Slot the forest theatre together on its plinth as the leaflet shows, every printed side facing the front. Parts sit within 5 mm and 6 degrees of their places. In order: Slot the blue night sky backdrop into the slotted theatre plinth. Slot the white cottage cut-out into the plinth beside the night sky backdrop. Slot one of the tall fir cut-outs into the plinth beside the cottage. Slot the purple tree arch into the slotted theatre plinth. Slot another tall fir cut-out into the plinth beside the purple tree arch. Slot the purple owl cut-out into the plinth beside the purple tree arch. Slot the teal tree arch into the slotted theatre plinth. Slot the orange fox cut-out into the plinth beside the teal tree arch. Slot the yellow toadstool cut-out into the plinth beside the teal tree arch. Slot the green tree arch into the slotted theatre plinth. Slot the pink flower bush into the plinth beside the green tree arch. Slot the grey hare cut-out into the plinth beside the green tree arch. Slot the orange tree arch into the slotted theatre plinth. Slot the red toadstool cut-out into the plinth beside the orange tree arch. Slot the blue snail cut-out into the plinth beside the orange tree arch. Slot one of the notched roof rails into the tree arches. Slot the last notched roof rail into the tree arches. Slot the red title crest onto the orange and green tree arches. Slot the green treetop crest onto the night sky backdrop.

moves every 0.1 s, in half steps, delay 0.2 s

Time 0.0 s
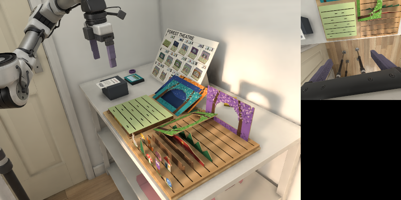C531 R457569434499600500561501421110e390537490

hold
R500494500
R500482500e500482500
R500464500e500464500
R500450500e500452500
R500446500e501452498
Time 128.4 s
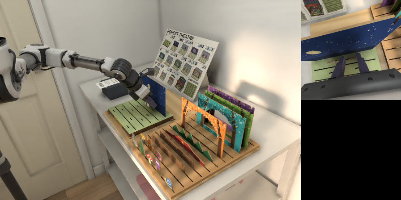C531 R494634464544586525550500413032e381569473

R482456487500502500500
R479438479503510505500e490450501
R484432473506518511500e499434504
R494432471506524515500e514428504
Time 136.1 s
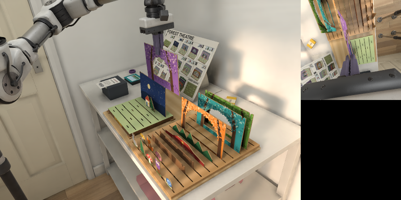C531 R503572449502600498414501449002e413531468

R456584550498500500500e445548516
R466590554e454552513
R472590555e462552511
R476586551e469548508
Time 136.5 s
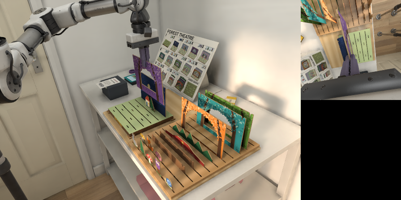C531 R490587458502600497414500449002e399539472

R484570538e479538505
R491550523e488524502
R496526512
hold
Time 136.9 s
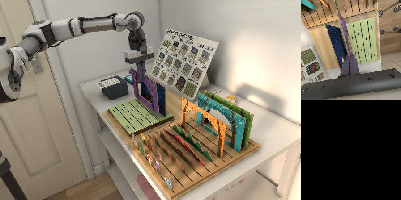C531 R485605468502600496414500449002e393549474

hold
hold
hold
R502504500
R502510500
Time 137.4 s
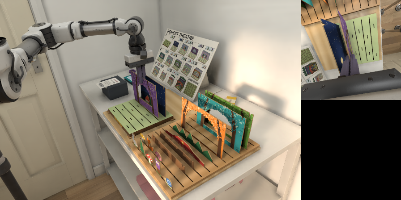C531 R485608469502600496414500449002e392551474

R500512500
R500510500
R497504506
R494502511
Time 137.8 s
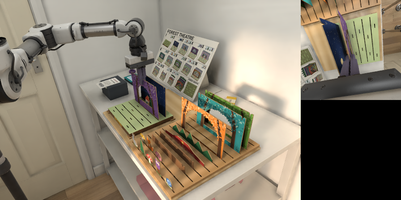C531 R485610470502600496414500449002e392551474

R495502507502500500500
R500506500504502503500
R503508496
R503508496506500503500
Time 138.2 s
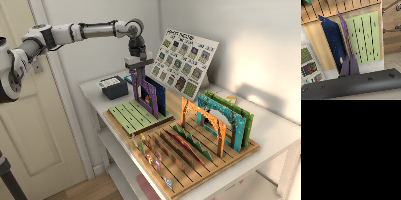C531 R485611471502600497414500450002e392552474

hold
hold
hold
hold
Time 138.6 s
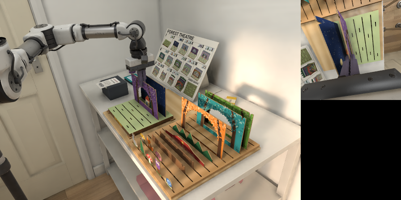C531 R485612470501600499413500450002e393552474

R506504501499500504500
R510510501497500508511
hold
R502504500500500502500
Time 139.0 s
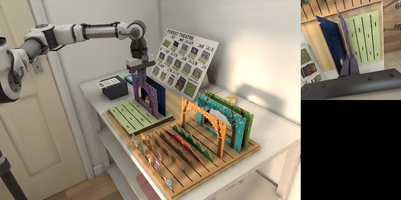C531 R486612470499600498414498450002e394552474

R500500500500500500500
R500496500
R502476500
R502454500e498474498
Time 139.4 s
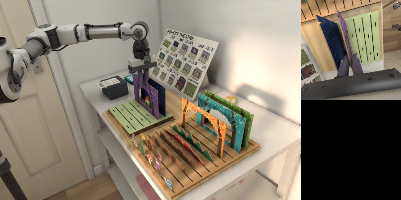C531 R486613470497600497414496450013e396552474

R502442500e503464496
R500446502
R500468500
R500490500
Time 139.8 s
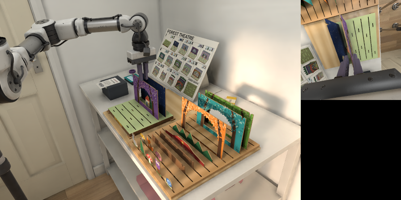C531 R486604470497600497414496450013e397548474

R500500500
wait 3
B500499500
B498494500
B495486500
B492478500
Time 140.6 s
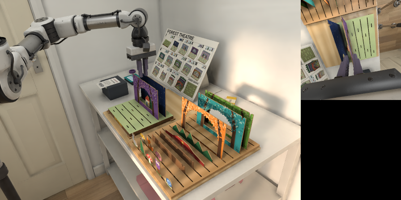C531 R486601470497600497414496450013e397546474

B490471500
B488466499
B487462499
B486460499
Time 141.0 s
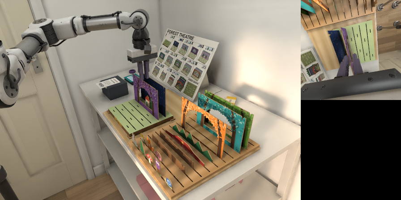C531 R488601462497600497414496450013e398546465

B486459500
B486460500
B487462500
B488465500
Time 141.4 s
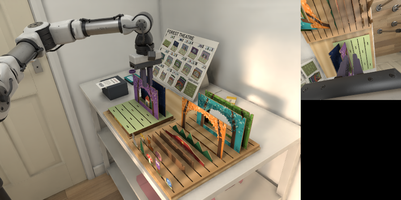C531 R492601444497600497413496450013e402546448

B489470500
B491476499
B494483499
B497490500
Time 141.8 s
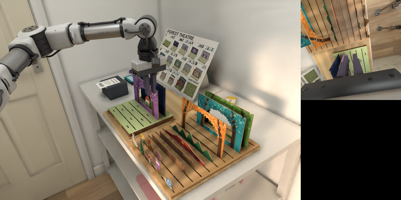C531 R495601429497600497414496450013e405546433

hold
hold
hold
hold
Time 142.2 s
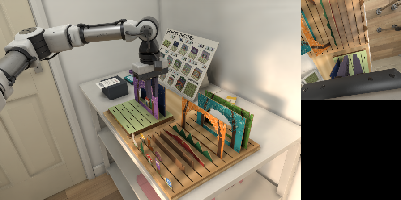C531 R496601424497600497413496450013e406546427

hold
R494504487502492498500
R490510474503484494519
R486512468505474493500
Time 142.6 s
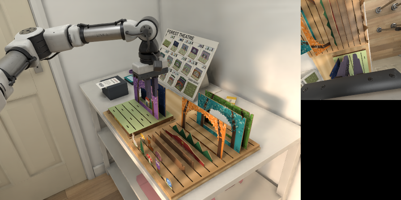C531 R496601424497600497413496450013e406546428

R488512472505468491500
R490512472506464489500
R490512474504464486500e470498498
R490512472504464486500
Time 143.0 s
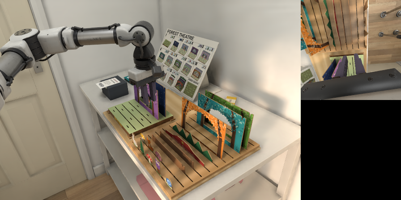C531 R493603418502600501423502436027e401547428

R490514474504464488500
R490514474502464488500
R490516474502464486500
R487516476500464484500
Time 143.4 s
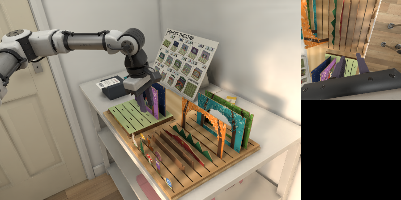C531 R491606413511599506443511419032e395547427

R487518478500464486500
R489520480500464486500e478508497
R489522480500464484500
R488524482498466484500
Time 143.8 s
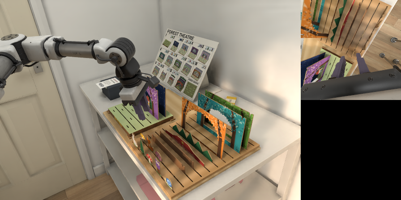C531 R489609408519598510468516407032e389550427

R488524484496466483500
R490524484496466483500
R488526486496466483500
R488526486496466483500
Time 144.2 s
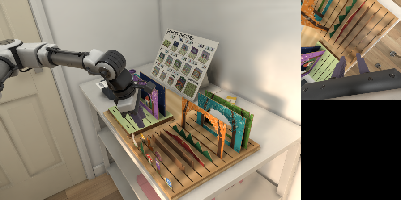C531 R486614404527595515494517402032e384554426

R488526488495466481500
R490526486495466481500
R490528488493468481500
R490528488493468481500e476544486
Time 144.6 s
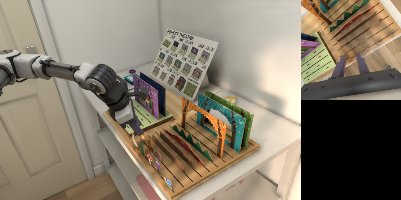C531 R484620401535592519520513403032e379562425

R490526488492470483500e478546485
R492528489494476487500e482544487
R493530491495484491500
R495520493499492494500
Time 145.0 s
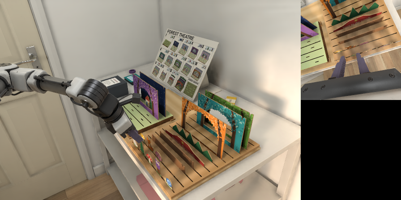C531 R482625398542588523543503410032e374572423

R498506498500498498500
hold
hold
hold
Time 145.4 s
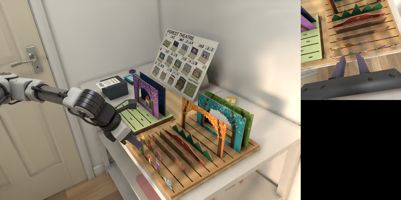C531 R481629397545586525550499413032e372577421

hold
hold
R500500502
hold
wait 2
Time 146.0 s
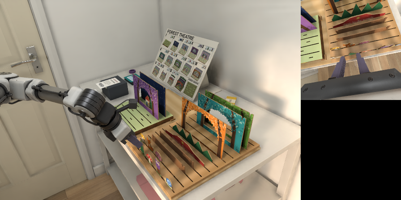C531 R481629397544586525550499413032e372577421

R506482501
R514462502
R523450505
R529452508
R523468509
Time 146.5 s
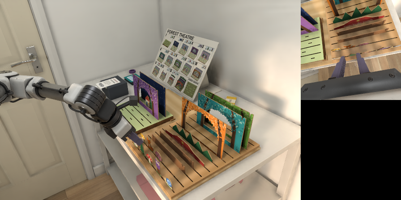C531 R482625397544586525550499413032e373576422

R509492505
R488520496
R476542486e475518488
R476550486e473518488
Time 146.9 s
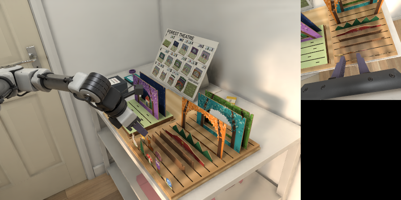C531 R486619399544586525550499413032e378573424

R481546489
R491528495
R496510497
hold
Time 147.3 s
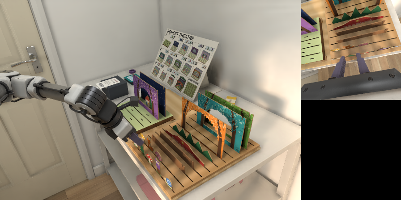C531 R482628396544586525550499413032e373577421

hold
R506512503
R511522506
R513524508
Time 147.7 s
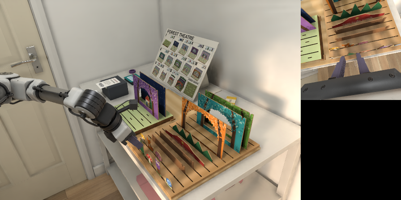C531 R481629396544586525550499413032e373578421

R509520505
R507516505
R507514505
R506510503
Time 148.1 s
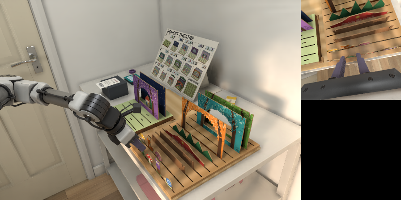C531 R483634397544586525550499413032e375580421

hold
hold
R500500500500500500468
hold
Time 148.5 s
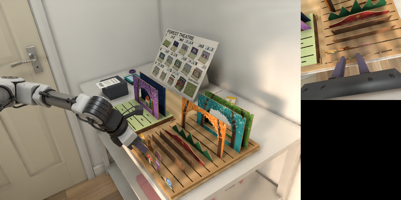C531 R484636398544586525550499413032e375581421

hold
hold
hold
hold
R500496500
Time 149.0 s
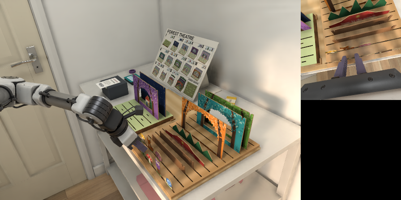C531 R484636398544586525550499413022e375581421

R500484500
R500468502
R499450506
R500438514e499460508
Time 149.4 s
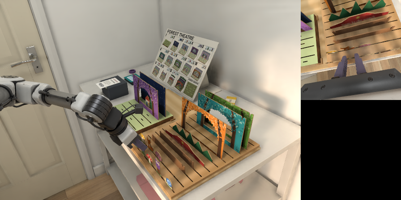C531 R484634398544586525550499413022e375581421

R501430535502500500500e493450507
R504430557504500503500e489446507
R503442579504500503500
R499460595504500503500
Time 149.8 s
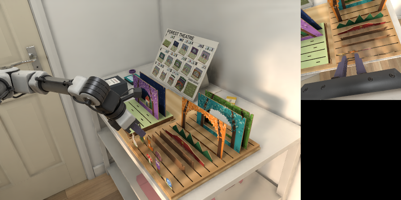C531 R485620403544586526550500413022e375573423

R495486604506500503500
R491506608e475492490
R487520609506500501500e475496490
R483524609506500501500
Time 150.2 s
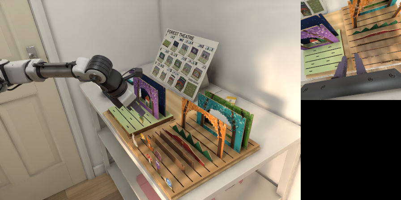C531 R485614423542586528550504413022e371567422

R481526608506500503500
R481528606504498503500e493508495
R479530606506498503500e498506498
R479532604506500503500e504508501
